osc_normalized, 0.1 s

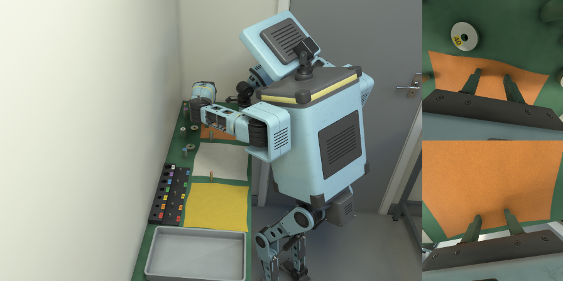R 465 -59 14, 0 1 -100, 72 -69 -1, 50. L 596 76 13, 0 0 -100, 72 -70 0, 50. Base. Camera -720 1088 1148, 63 -49 -60, -62 -78 0

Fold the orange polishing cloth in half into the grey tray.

[0.000, 0.000, 0.000, 0.000, 0.000, 0.000, 0.09, 0.000, 0.000, 0.000, 0.000, 0.000, 0.000, 0.09, 0.000, 0.000, 0.000]
